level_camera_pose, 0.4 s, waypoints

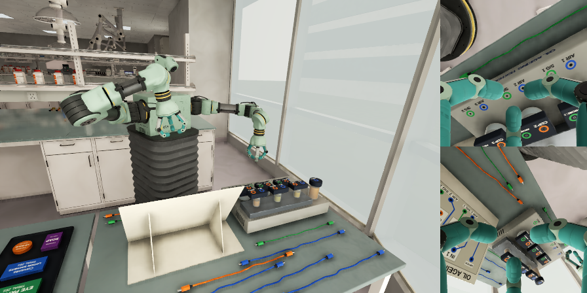R -187 255 875, 18 97 18, 67 -26 70, 39, tips 0 -28 133, 24 14 132, -24 14 132. L 225 469 1136, 0 100 0, 93 0 36, 26, tips 0 21 133, 18 -10 132, -18 -10 132. Base. Camera 658, 1 33 94, 100 -4 0
R453564469518597518567474570039t500500500i500500500m500500500 L556617534500600500593500536026t500500500i500500500m500500500 B500500500

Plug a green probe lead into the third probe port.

R453564469518597518567474570040 L554626534499600500563500577025i500500499m500500499
